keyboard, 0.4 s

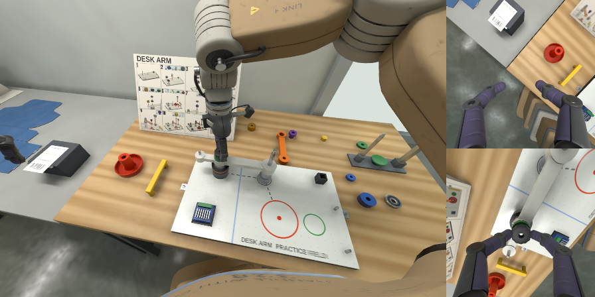R -7 371 315, 1 100 0, 22 0 -97, 28, tips 0 -21 145, 0 23 146. L -419 245 170, -16 95 25, 84 0 54, 52, tips 0 34 146, 0 -34 146. Base. Head -13 49. Camera 1322, 0 75 66, 100 0 0

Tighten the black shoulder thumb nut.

R> d1 f1 e51 x15
